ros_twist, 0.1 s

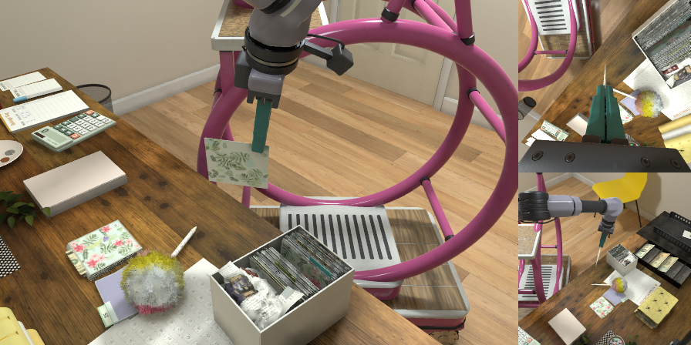R 219 539 222, 13 -21 -97, 15 97 -19, 0. Camera 195 1078 560, 4 -81 -59, -100 -3 -1

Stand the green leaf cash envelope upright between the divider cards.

twist: {linear: {x: -0.071, y: 0.131, z: 0.018}, angular: {x: 0.23, y: 0.06, z: -0.67}}
gripper: {position: 0.000}
